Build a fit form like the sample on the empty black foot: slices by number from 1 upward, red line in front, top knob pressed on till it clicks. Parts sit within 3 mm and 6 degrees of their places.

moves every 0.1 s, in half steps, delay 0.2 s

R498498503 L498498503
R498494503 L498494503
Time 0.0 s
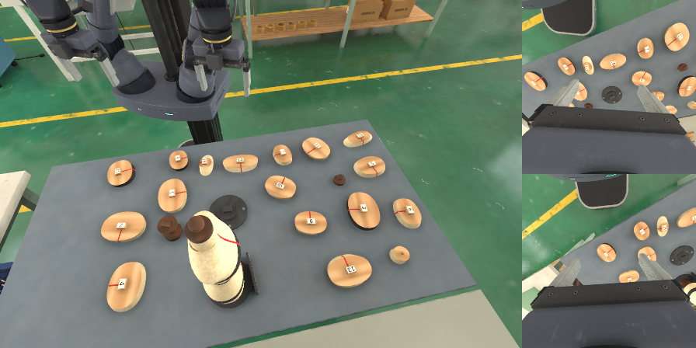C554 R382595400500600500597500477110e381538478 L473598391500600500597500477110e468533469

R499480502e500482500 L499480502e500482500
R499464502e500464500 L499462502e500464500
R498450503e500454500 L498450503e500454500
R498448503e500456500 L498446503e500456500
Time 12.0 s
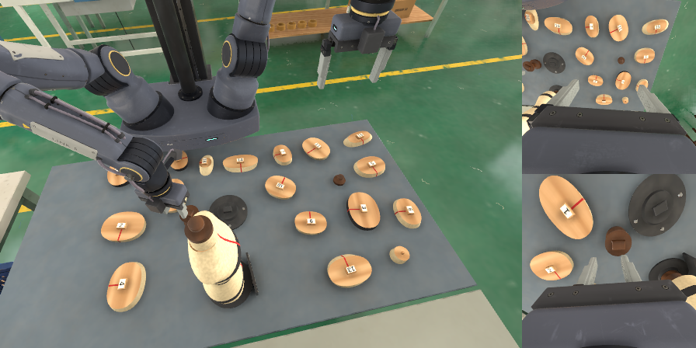C554 R439649326500600500597500474044e375547338 L545578368500600500598500518110e509513438

R503500505
hold
hold
R500506500500502500500e499510494
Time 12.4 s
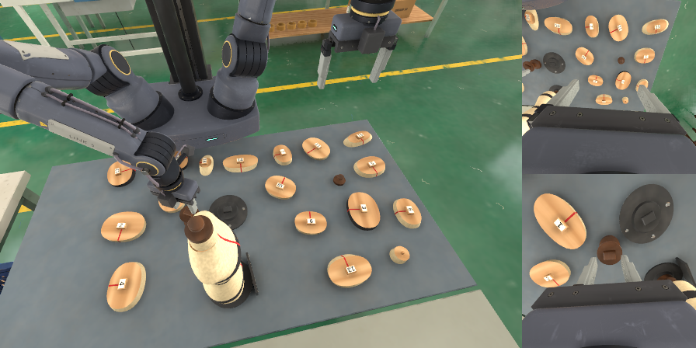C554 R443649329500600500596500472044e379547337 L545578368500600500598500518110e509513438

R502516500
R500526500500502500500
R500528502
R498524502
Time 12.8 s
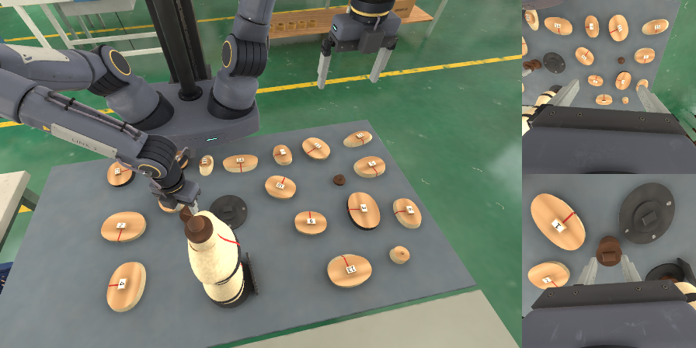C554 R444652329500600500596500471044e379548336 L544578368500600500598500518110e509513438

R498516502498500498460
R498508502498500498460
R498502502500500500460
hold
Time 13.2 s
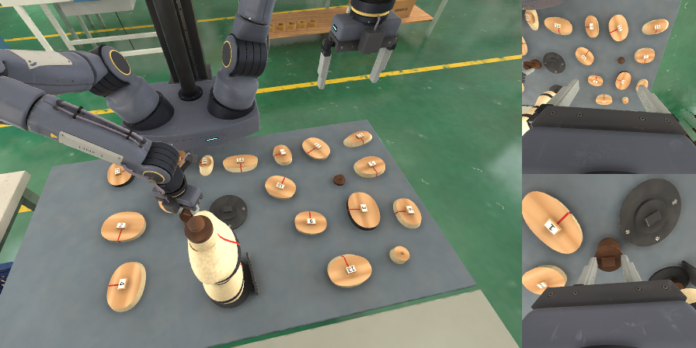C554 R443657329500600500595500470044e381551335 L545578368500600500598500518110e509513438

R500498502
R500498502500500500469
hold
hold
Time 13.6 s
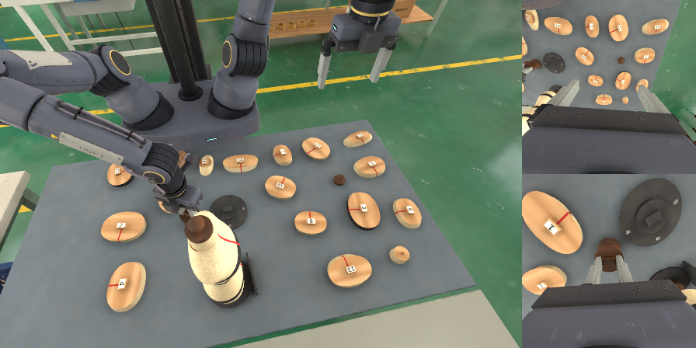C554 R443657329500600500596500470025e381551335 L545578368500600500598500518110e509513438

R498496502
R498486502
R500472502
R505456505500492500500
R517450507500482500500e497486508
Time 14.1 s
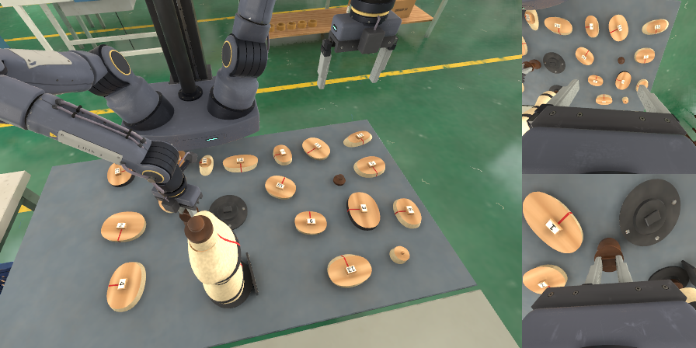C554 R443655329500600500596500470025e381550335 L545578368500600500598500518110e509513438

R542458514500472500500e516498499
R563474521500462500500e542510493
R577490526500458500500e561518490
R581500526500460500500e567526487
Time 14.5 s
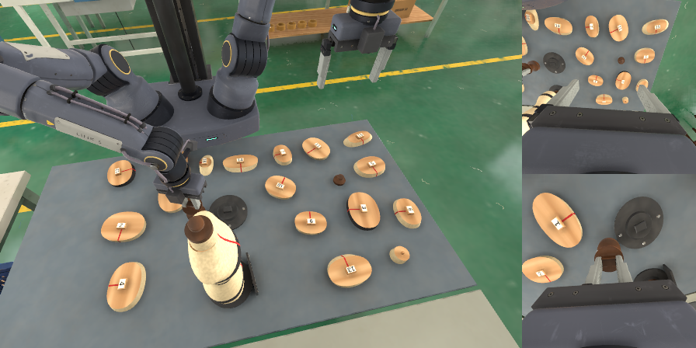C554 R450646331500600500599500485025e381548336 L544578368500600500598500518110e509512438

R571506525498466500500e561528488 L498498502
R555510520498474498500e550524493
R536510513500484498500
R521506508500490500500
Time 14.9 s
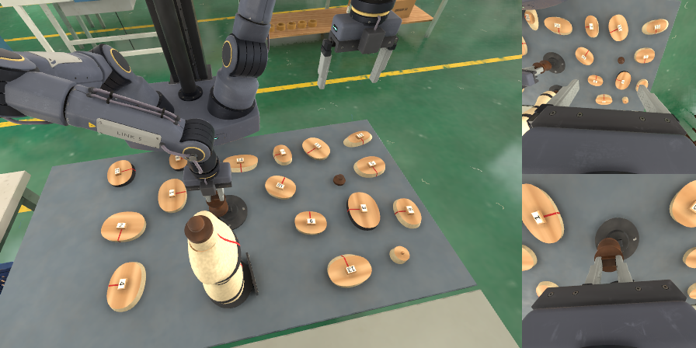C554 R465647336500600500599501513025e394552334 L545578368500600500598500518110e509512438

R507502505
hold
R498498502
hold
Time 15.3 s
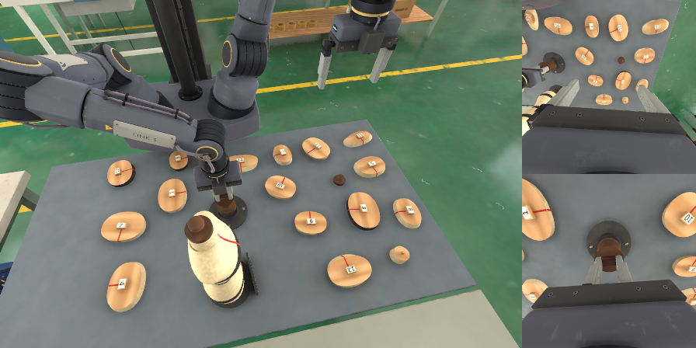C554 R470648337500600500598500519025e400555334 L545578368500600500598500518110e509512438

hold
R498502502
R498506502
R498510502
R498512502
R498512502
R498512502
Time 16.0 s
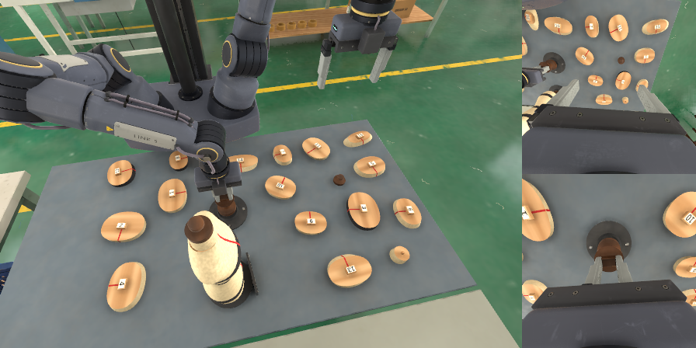C554 R470649337500600500598500519025e400555334 L545578368500600500598500518110e509512438

R498510502
R498508502
hold
hold
